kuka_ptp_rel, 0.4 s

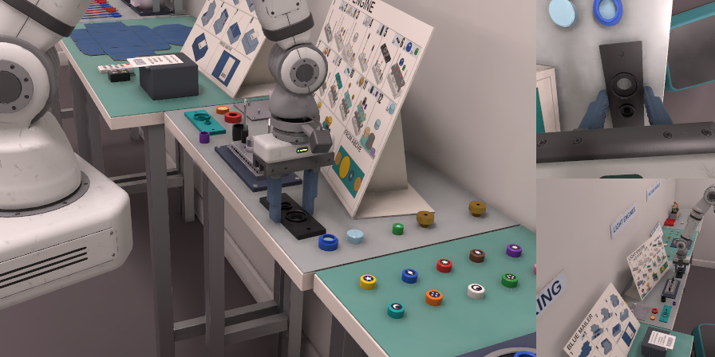R joints 26 28 134 0 18 -103, 397 -161 14, 0 0 -100, -98 22 0, 45. Torso joints 471. Base. Camera -191 -827 481, 57 70 -42, 78 -62 2

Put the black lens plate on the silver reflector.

PTP_REL {A1 -1.87, A2 -5.12, A3 0.03, A4 -0.20, A5 5.16, A6 15.43}
GRIP(35.4)
